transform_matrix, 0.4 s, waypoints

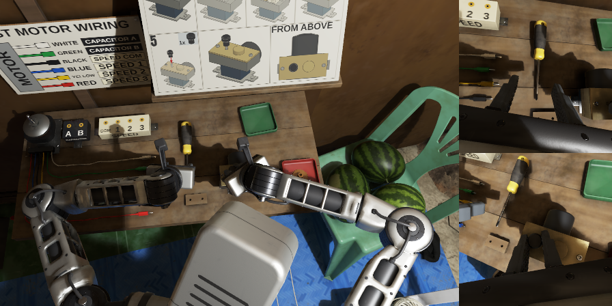R 462 26 885, 37 43 -82, 75 -66 -1, 20. L 441 171 885, 57 7 -82, 13 -99 1, 54. Base. Camera 77 -44 1860, 40 8 -91, 20 -98 0
right matrix: 0.545 0.750 0.375 0.462 0.613 -0.661 0.432 0.026 0.572 -0.006 -0.820 0.885; gripper: 0.020
left matrix: 0.810 0.132 0.572 0.441 0.111 -0.991 0.071 0.171 0.576 0.006 -0.817 0.885; gripper: 0.054
base: 0.000 0.000 0.000

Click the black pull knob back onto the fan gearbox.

right matrix: 0.546 0.749 0.374 0.462 0.613 -0.662 0.432 0.026 0.571 -0.006 -0.821 0.885; gripper: 0.050
